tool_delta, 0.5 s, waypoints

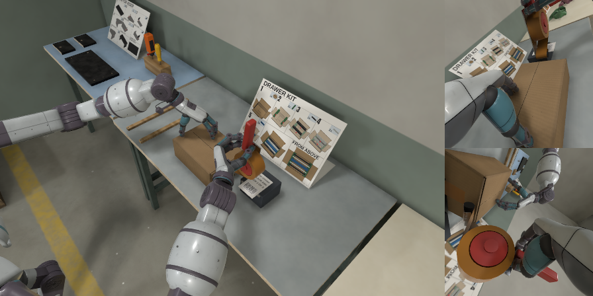R 77 734 743, 76 0 65, -65 -9 76, 16, tips 23 38 153, 32 74 155, 6 74 154. L -110 886 964, 3 100 0, -100 3 9, 112, tips 21 8 153, 30 -124 154, 6 -124 155. Base. Camera 1009, 0 71 70, 100 0 0

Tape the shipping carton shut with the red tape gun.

R544522497501501501485t502536485i498477491m501489495 L497500510500500500485t499495501i500500500m499500500 B500500500
